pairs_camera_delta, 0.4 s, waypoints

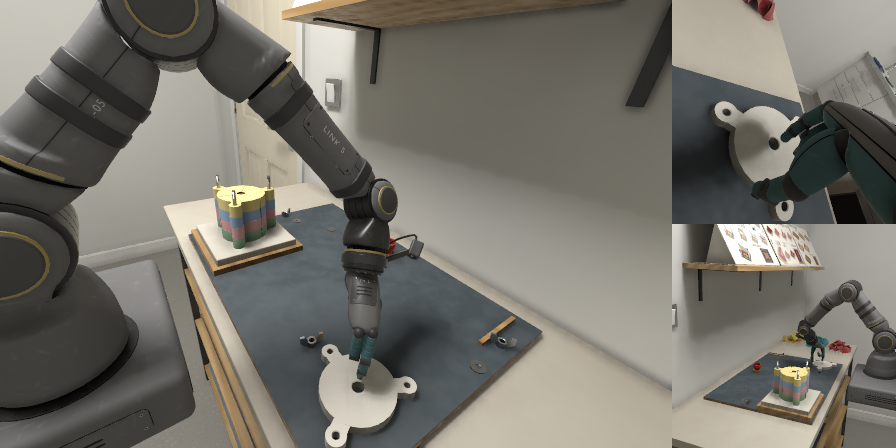R 38 184 431, -6 89 45, -14 44 -89, 35, tips 13 7 105, 13 71 105, 6 37 62. Base. Camera 409, 5 -89 -45

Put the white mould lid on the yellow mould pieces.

position x=-2 y=+25 z=+13 rotation rx=-0.1 ry=+0.1 rz=+0.1 grip=-1 thumb thumb_x=+1 thumb_y=-1 thumb_z=+0 index index_x=+0 index_y=+0 index_z=+0 middle middle_x=+0 middle_y=+0 middle_z=+0 | base forward=+0 left=+0 turn_left=+0.0
